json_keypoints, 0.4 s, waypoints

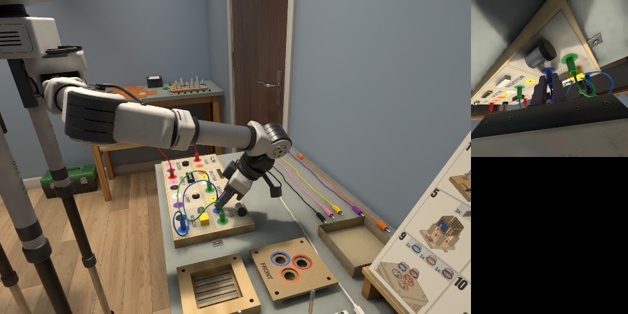R 590 -236 854, -52 29 -80, -49 -87 1, 12. Base. Camera 455 -869 1285, 25 87 -43, 96 -28 -3
{"arm": {"points": [652.2, -271.2, 950.4, 597.9, -222.5, 853.7, 582.0, -250.4, 853.9]}, "base": [0.0, 0.0, 0.000]}

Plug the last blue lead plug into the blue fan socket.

{"arm": {"points": [650.6, -270.6, 934.0, 593.9, -227.5, 836.9, 584.0, -244.9, 837.0]}}
